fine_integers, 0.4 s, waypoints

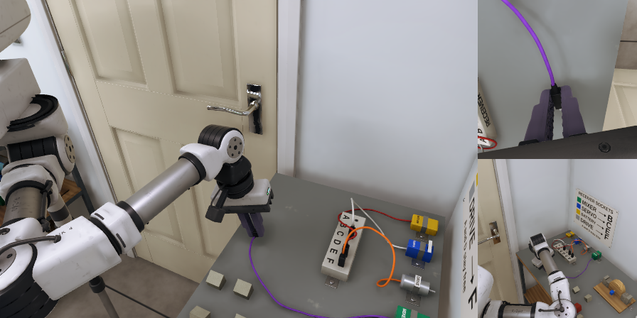R 669 -131 51, 24 -5 -97, -91 34 -24, 11. Base. Camera 623 -641 608, 4 81 -59, 99 -9 -6
66916,-13078,5102,-16991,24270,-2604,1076,0,0,0

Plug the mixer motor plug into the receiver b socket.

71766,-12688,6688,-20902,21790,-7283,0,12,-5,-2
